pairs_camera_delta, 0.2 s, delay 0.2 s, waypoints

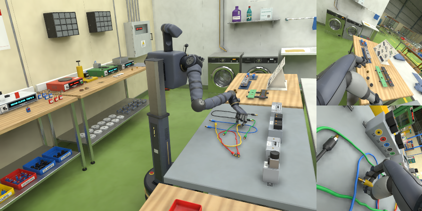R 580 136 1784, -18 98 6, 72 18 -67, 10, tips 15 34 124, 24 58 126, 6 59 125, -10 40 63, -21 39 57. L 394 -405 2266, 87 46 -17, -36 35 -87, 96, tips 15 12 123, 21 -106 124, 4 -106 125, -13 -107 122, -28 -104 102. Base. Camera 778, -8 -94 -33

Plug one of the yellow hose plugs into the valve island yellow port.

R: position x=+7 y=-40 z=-21 grip=-10 thumb thumb_x=+3 thumb_y=+28 thumb_z=-12 index index_x=-3 index_y=-14 index_z=-5 middle middle_x=-1 middle_y=-12 middle_z=-6 ring ring_x=+0 ring_y=+0 ring_z=-5 little little_x=+1 little_y=+1 little_z=-3 | L: position x=+0 y=+0 z=+0 | base forward=+0 left=+0 turn_left=+0.0
